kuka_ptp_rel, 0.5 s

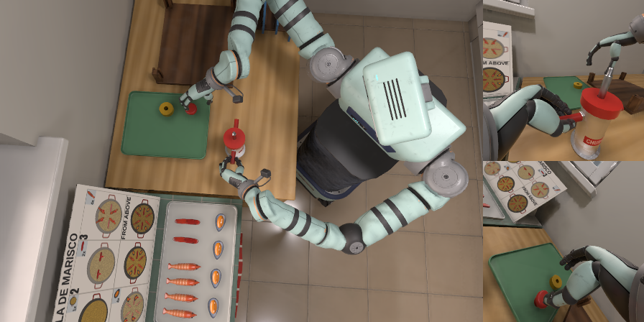R joints 91 120 -59 131 93 -80 97, 502 -415 160, 16 -6 -99, 87 -46 17, 56, tips 13 5 105, 20 73 106, 5 74 105. L joints 92 15 -47 73 106 -60 49, 531 -221 101, -54 -57 -62, -70 71 -4, 8, tips 13 -27 104, 18 -47 105, 4 -49 105. Torso joints 91. Base. Camera 648 -43 1067, -14 -16 -98, -75 66 0

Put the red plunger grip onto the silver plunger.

R: PTP_REL {A1 -5.37, A2 -0.74, A3 -7.83, A4 -11.22, A5 2.36, A6 13.43, A7 -20.17}
R: GRIP(56.8)
L: PTP_REL {A1 -0.02, A2 0.07, A3 -0.01, A4 0.15, A5 -0.04, A6 0.02, A7 0.08}
L: GRIP(0.0)
L: SET_thumb({thumb_x 0.1, thumb_y -1.9, thumb_z -0.3})
L: SET_index({index_x -0.4, index_y 2.5, index_z -1.2})
